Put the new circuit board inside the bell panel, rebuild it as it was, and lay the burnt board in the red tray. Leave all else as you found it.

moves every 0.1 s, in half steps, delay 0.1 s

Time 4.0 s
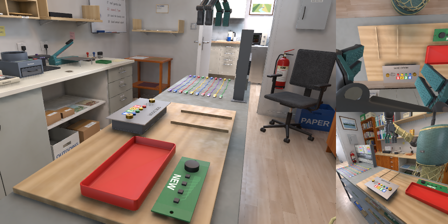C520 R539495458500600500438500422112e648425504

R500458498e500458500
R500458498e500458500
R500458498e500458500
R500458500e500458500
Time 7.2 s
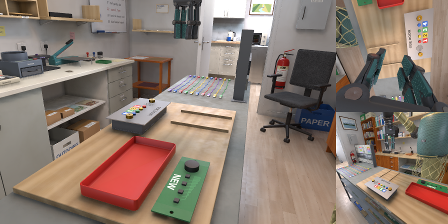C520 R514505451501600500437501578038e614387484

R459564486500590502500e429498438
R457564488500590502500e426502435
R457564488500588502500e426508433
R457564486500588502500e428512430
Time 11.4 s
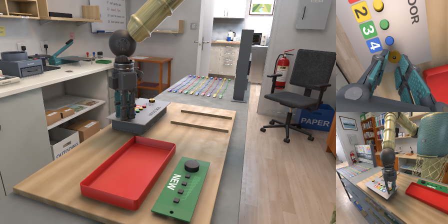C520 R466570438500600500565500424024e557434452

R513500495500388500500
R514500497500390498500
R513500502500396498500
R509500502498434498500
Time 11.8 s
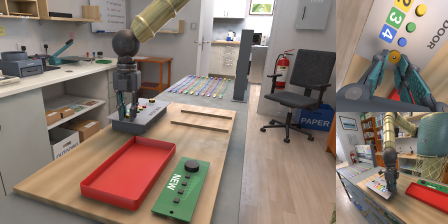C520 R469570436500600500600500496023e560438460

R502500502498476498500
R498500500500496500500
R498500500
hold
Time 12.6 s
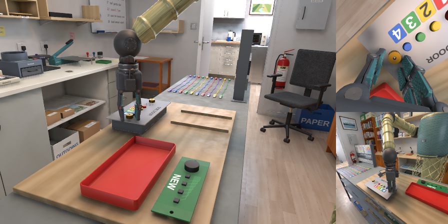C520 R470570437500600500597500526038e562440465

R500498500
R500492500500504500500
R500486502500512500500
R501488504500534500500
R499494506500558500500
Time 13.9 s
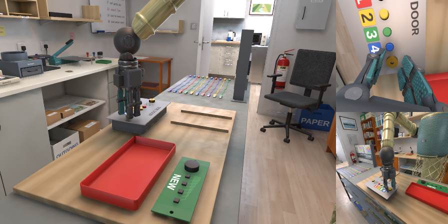C520 R469568440500600499568500426038e559432455

hold
R500500500500500498482
R500500500502494498500
R500500498502456500500
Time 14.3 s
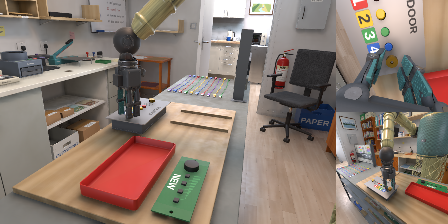C520 R469568440500600499565499424035e558432454

R500500498500416500500e512516530
R500500500500396500500
R500500500500392500500
R498500498498392500500
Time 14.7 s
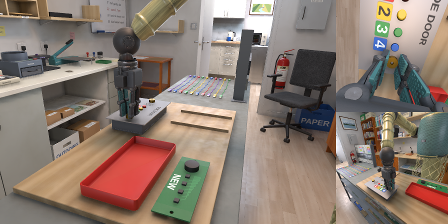C520 R469568440501600501594499466022e560435459

R498500498498394500500e515526536
R498500498498392500500
R498500498500392500500
R498500498500392502500
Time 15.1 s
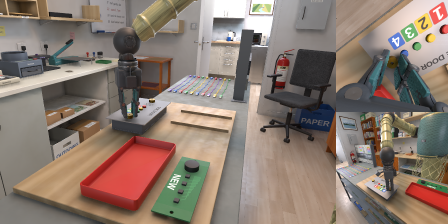C520 R469568440501600500590499544022e563441467

R498500498498394502500
R498500498498394500500
R498502498498392500500e510528522
R498502498498392500500
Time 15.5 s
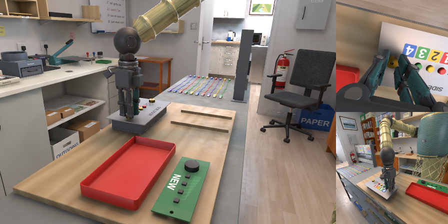C520 R469568440500600501532499595022e565447473

R498502498500392500500
R498502498500392500500
R498502498498394500500
R500502498498394500500
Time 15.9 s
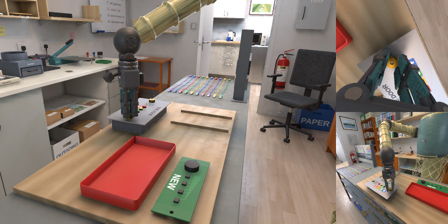C520 R469568440500600500454500589022e567453477

R500502498498392500500
R500502498500392500500e506516509
R500502498500392500500
R500502498498394500500
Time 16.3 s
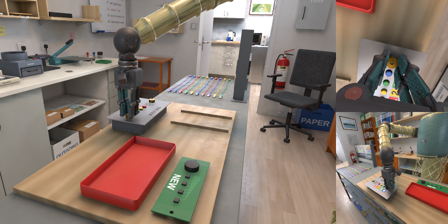C520 R469568440500600500404500529022e569457480

R500502498498398500500
R500502498500398500500
R500502498500398500500
R500502498500398500500
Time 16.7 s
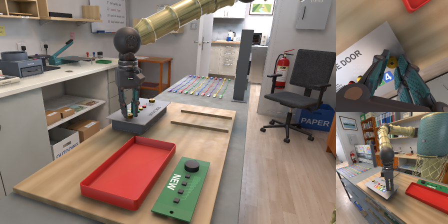C520 R469568440500600500411500454022e570461482

R500502498498398500500
R500502498498398500500
R500502498500400500500
R500502498500426500500
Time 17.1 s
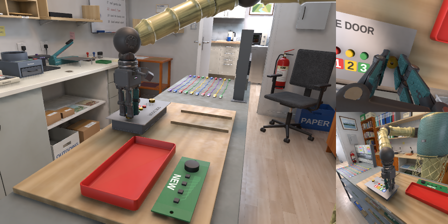C520 R469568440501600499467500405022e571465483

R500502498500464500500
hold
hold
R500498500500502500516
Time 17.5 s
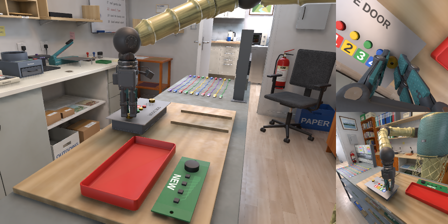C520 R469568440501600500501500400022e571466484

R502496500500508500500
R502496500500542500500
R502496500500580500500
R500498500500598500500e497480494
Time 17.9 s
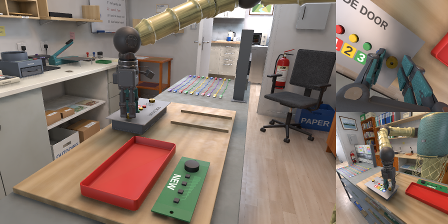C520 R469568440501600500488500401038e572465484

R500500498500602500500
R500500498500602500500
R500500500500600500500
R500498502500600500500
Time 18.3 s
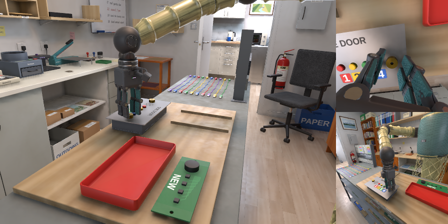C520 R469567440501600500424500435038e571462482

R500498500500600502500
R500500498500602502500
R500500500500606500500
R500500500498606500500e494476489
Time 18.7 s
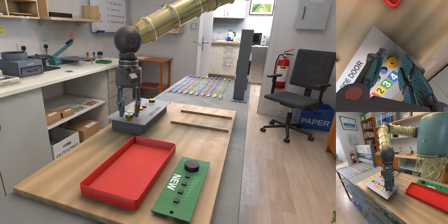C520 R469567440500600500400500506038e570459481

R500498500500606500500
R500498498500606500500
R500498498500606500500
R500500500500606500500
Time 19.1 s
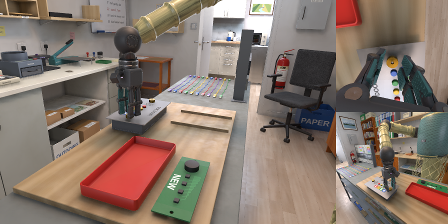C520 R469567440500600500434500575038e568454478

R500500500500606500500
R500500500500606500500e490470478
R500498500500606500500
R500498500500606500500
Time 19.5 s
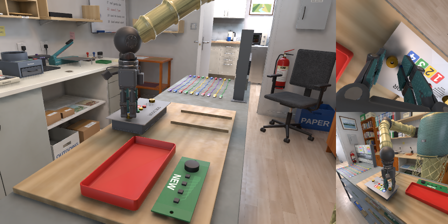C520 R469568440500600500508500600038e566449475

R500500500500606500500
R500500498500606500500
R500500498500606500500
R500498498500606500500e488468468
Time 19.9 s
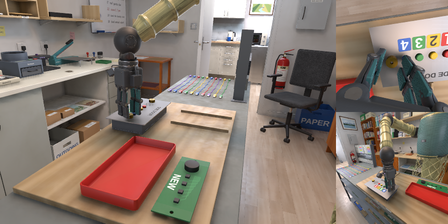C520 R469568440500600500577500564038e564443470

R502500500500606500500
R500498500500606500500
R500500500500606500500
R500498500500606500500e486470458
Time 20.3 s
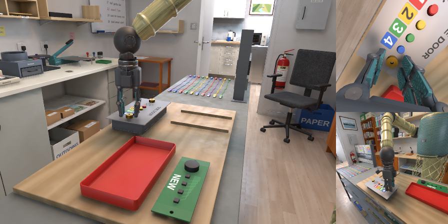C520 R469568440500600500599500490038e562437463

R500498498500606500500
R500500498500578500500
R500504500500536500500
hold
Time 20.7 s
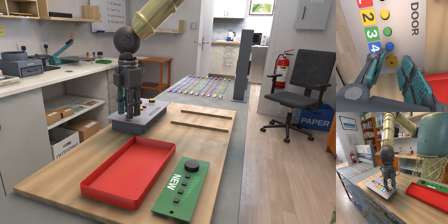C520 R469567440500600500568500427038e559432455

hold
hold
hold
hold
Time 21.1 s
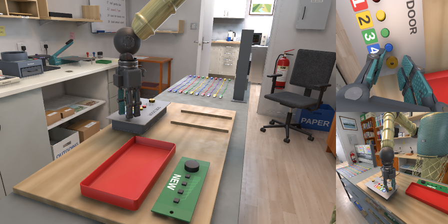C520 R469568440500600500565500424038e559432455

R500500500500500500483
R500500500500492500500
R500500498500456500500
R502500498500416500497
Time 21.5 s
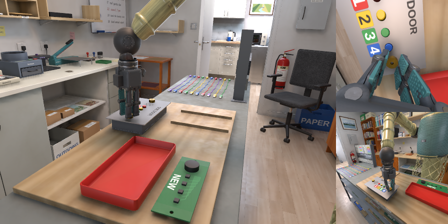C520 R469568440500600500567500426022e559432455

R502500500500396500500
R502500500500392500500e513526538
R500500500500392500500
R500500498500394500500
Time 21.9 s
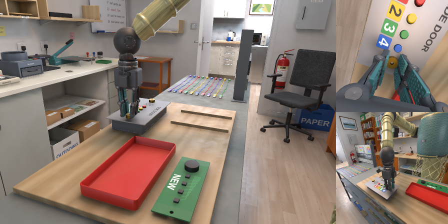C520 R469568440500600500599500486021e561437463

R500500500500394500500
R500500500498394498500
R500500500498394498500e511528526
R500500500500392500500
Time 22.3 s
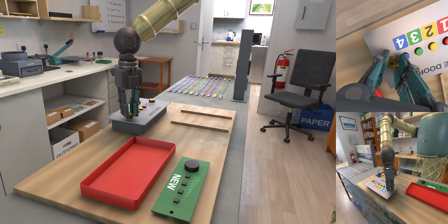C520 R469568440500600500579499561021e564443470

R500500500500394500500
R500500500500392500500
R500500500498392500500
R500500500498394500500
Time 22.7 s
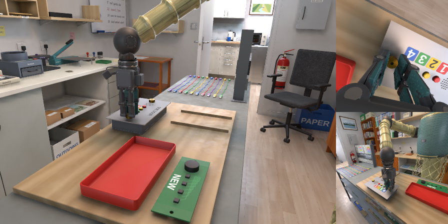C520 R469568440500600501511499599021e566449475

R500500500500394500500
R502500500500394500500
R502500500500392500500
R502500500500394500500e504518509
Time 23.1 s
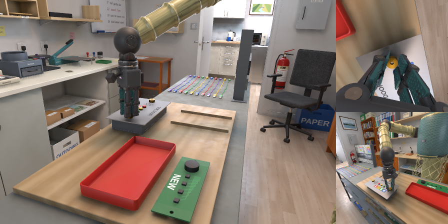C520 R469568440500600500437500577021e568455479

R502500500500394500500
R502500500500394500500
R502500500500396498500
R502500500500396498500
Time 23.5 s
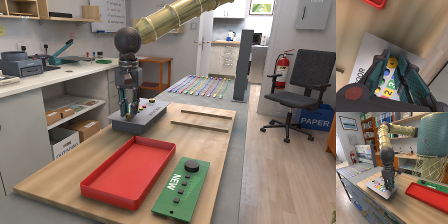C520 R469568440499600500400500510021e570459481

R502500500500398500500
R502500500500398500500
R502500500500398500500
R502500500500400500500
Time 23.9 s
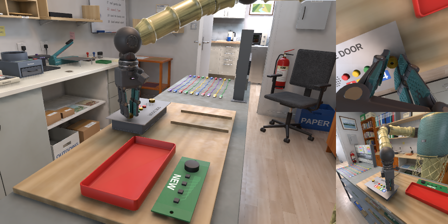C520 R469568440500600500422500437021e571463483

R502500500500398498500
R502500500500398498500
R502500500500424500500
R502500500500466500500
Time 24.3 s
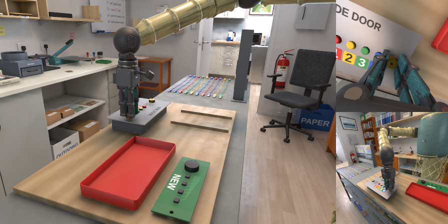C520 R469568440501600499486499401021e572466484

hold
hold
R502498500500500500516
R502496500500508500500
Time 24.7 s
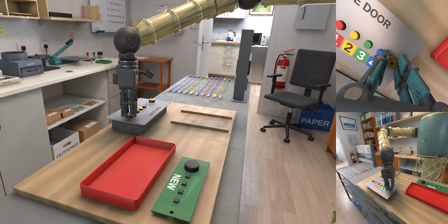C520 R469568440500600499502499400021e572467484

R502496500500544500500
R500498500500580500500e495480493
R500498498500598500500
R500498498500602500500
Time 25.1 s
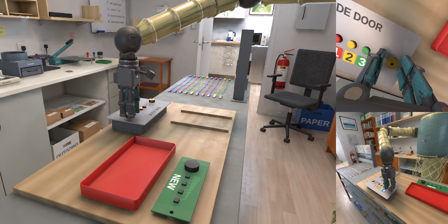C520 R469567440500600499472499404038e572465484

R500498498500602498500
R498500500500602498500
R498500500500600500500
R500500498500600500500
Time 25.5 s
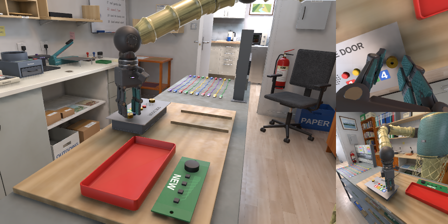C520 R469567440501600499413500451038e571461482

R502498498500602500500
R502500500500602500500
R500498500500602500500
R500500500500604500500
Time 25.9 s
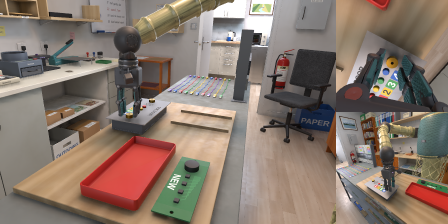C520 R469567440500600499403500524038e570458481

R500500500500606500500
R500500498500606500500
R500498500500606500500e491470483
R500498500500606500500
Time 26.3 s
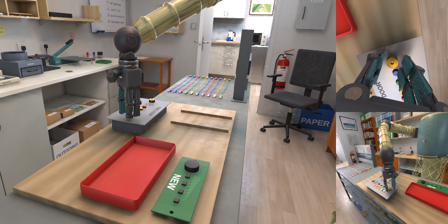C520 R469567440500600500449500586038e568454478

R500498500500606500500
R502502498500606500500
R500500500500606500500
R500500500500606500500
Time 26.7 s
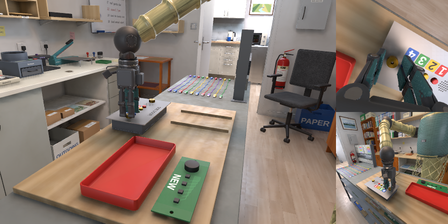C520 R469567440500600500525500597038e566448475

R500498500500606500500e486468470
R500498498500606500500
R500498498500606500500
R500498498500606500500
